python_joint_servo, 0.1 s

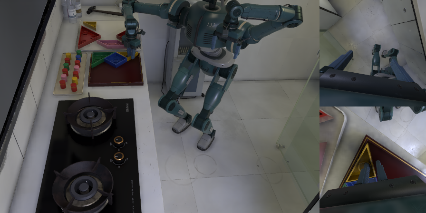R joints 74 74 -71 123 -92 95 49, 366 -309 36, 1 0 -100, 0 100 0, 21. L joints -9 134 41 109 -40 96 -138, 329 256 294, 0 0 -100, 0 -100 0, 110. Torso joints 263. Base. Camera 1493 732 1021, -60 -43 -67, -62 78 6
right.servo_j([1.300, 1.287, -1.244, 2.155, -1.603, 1.661, 0.857])
right.gripper.move(0.021)
left.servo_j([-0.154, 2.331, 0.710, 1.909, -0.702, 1.675, -2.410])
left.gripper.move(0.110)
torso.move(0.263)
base.move(0.000, 0.000, 0.000)

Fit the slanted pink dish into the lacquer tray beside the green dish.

right.servo_j([1.335, 1.285, -1.215, 2.151, -1.561, 1.709, 0.858])
